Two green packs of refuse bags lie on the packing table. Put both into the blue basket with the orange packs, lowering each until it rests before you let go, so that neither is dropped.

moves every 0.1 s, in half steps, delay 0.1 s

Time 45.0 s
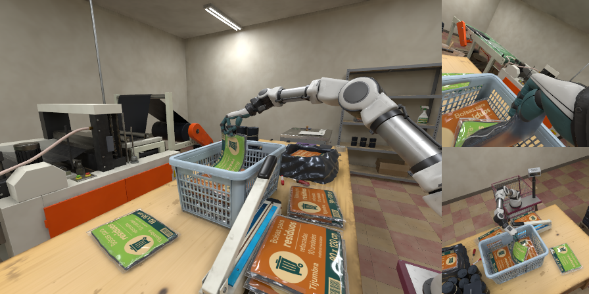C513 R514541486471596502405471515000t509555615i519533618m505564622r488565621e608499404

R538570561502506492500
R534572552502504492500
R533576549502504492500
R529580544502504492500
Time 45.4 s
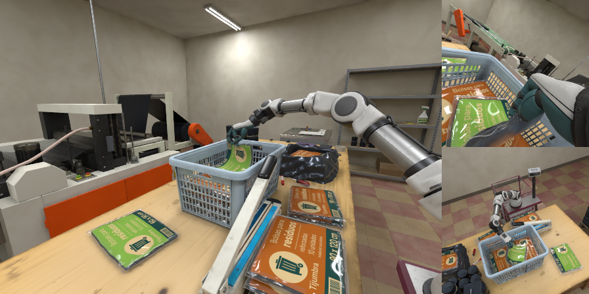C513 R521557498477597503404477518000t509555615i519533618m505564622r487566621e608509412

R525584538502506492500
R522582532501504494500
R519578528501504494500
R517572524501504494500m500498499
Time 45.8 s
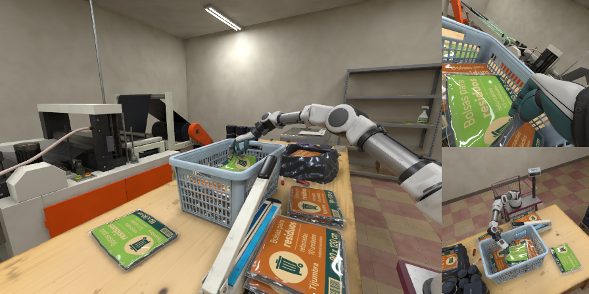C513 R526572505482598504404481521000t509555615i519533618m505564622r488567622e608516416

R511562517500502496500
R510550512500502496500
R509542509
R504528505501502498500
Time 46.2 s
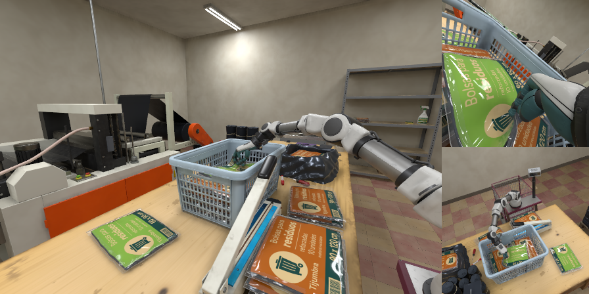C513 R528585509485599503404485523000t509555615i519533618m505564622r488566621e607524420

R504520502501502498500
R503512499
R501506498501500498500
hold
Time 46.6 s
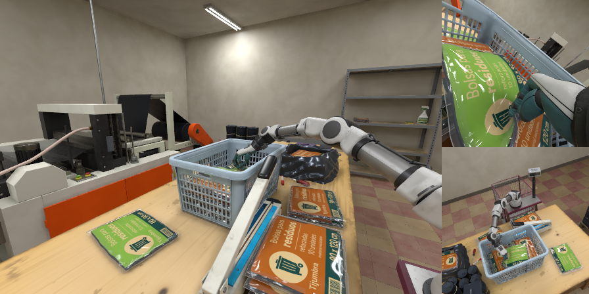C513 R529590510486599504404486523000t509555615i519533618m505564622r488566621e607527421

hold
hold
hold
hold
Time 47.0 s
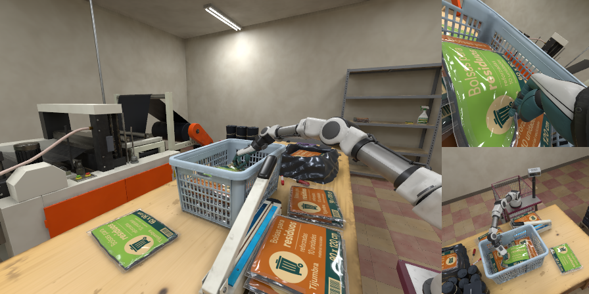C513 R529590510487599504404486523000t509555615i519533618m505565622r488565621e606527421

R500496496500500500500t509512493r500497500
R502496496t505478510i502513507m499507503r499502502
Rt505484510m499501503r499499502
Rt506487508i502515506r500497501
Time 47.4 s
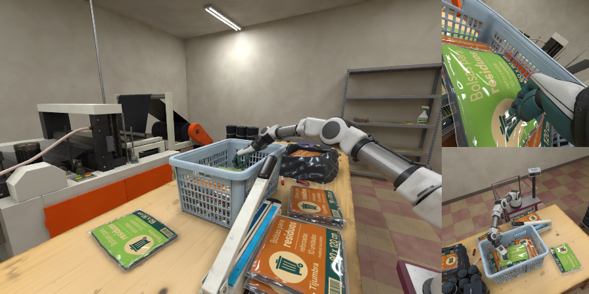C513 R529590510487599503404486523000t510547620i520540621m504569625r487562622e606527421

Rt505496504i501511504m500496500r500495500
Rt505496503m500495500r500494500
Rm500495500r500494500
Rt504494502i501507503m500495500r500494500
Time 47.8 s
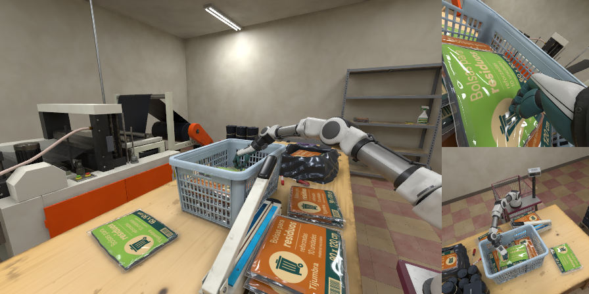C513 R529590510487599504404486523000t510549622i520544623m504563625r487555622e606527421

Ri502507503m500495500
Rm500495500
Rt503494502m500495500
Rm500494500
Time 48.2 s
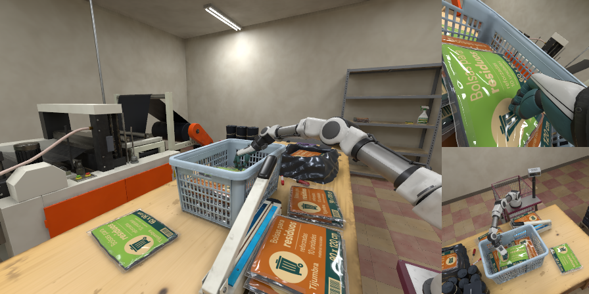C513 R529590510487599504404486523000t510547622i522546624m504558626r487551622e606527421

Rm500494500
Rt503500501i501499500m500493499r500496500
Ri500497499m500493499
Rm500493499
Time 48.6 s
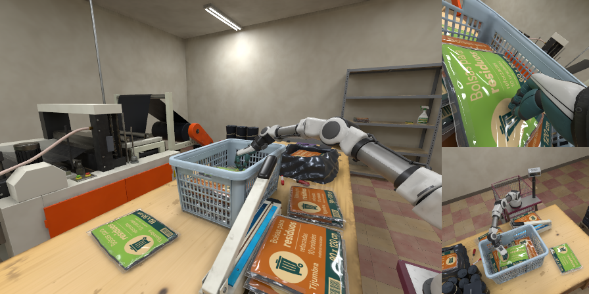C513 R529590510487599504404486523000t512543624i523549625m503552626r487548622e606527421

Rt502504500i499498499
hold
Rt504509497i498497499m501494497
Rt505524489i497487495m502489494
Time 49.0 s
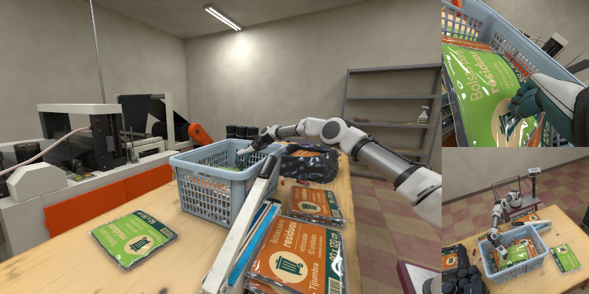C513 R529590510487599504404486523000t512543625i522549625m503550627r487547622e606527421

Rt508536478i496479489m502485491
Rt508538476i496476487m502484490
Rt508536478
Rm501483490
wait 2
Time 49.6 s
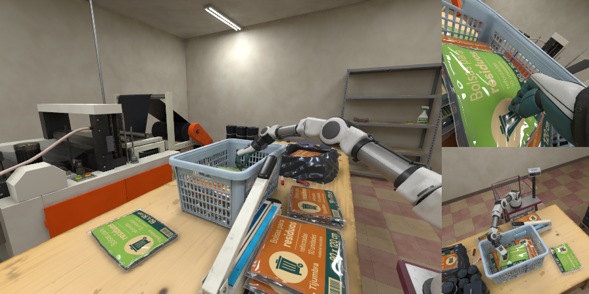C513 R529590510487599504404486523000t512549622i521546624m503550627r487547622e606527421

Rt502494502i500505502m500500499r500504500
Ri501505502
Rt502495501m500500499
Rt506528485i498482491m502486493r500497500
Rt507538477i497476487m502483491
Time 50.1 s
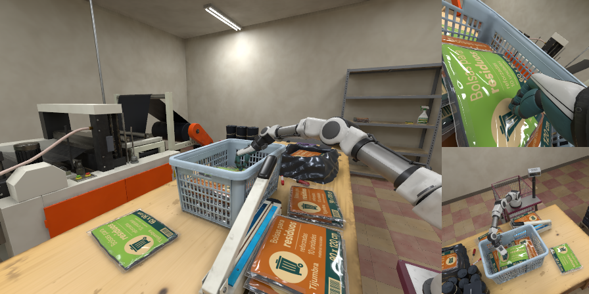C513 R529590510487599504404486523000t512545623i522550626m503552627r487551622e606527421

Rt508536478
hold
Ri498480489m502483491
Rt503503499i501499500m500495498r500502500
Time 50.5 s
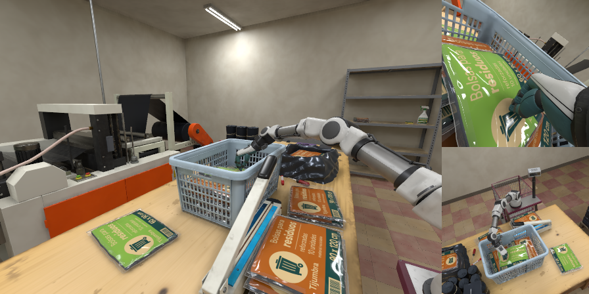C513 R529590510487599504404486523000t512549622i520545624m504551627r487547622e606527421

Rt502499500i502502501m500498498r500504500
Rt501495501i502504502m500500499
Rt505525487i498484493m501487494r500498500
Rt507535478i497478488m502483491
Rt508534479i498478488
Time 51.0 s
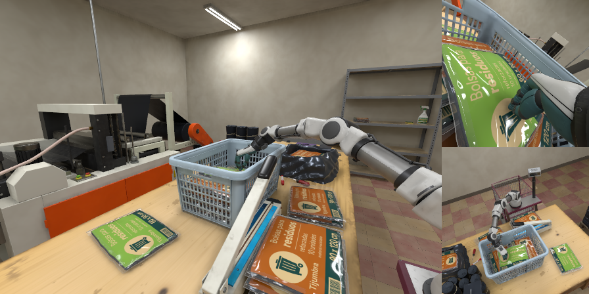C513 R529590510487599504404486523000t511549622i520546624m501551627r487549622e606527421

hold
Rm503483491
R501498498t507528484i500486493m501488493r500504501
R501502498t503498500i503513504m499512502r498521505
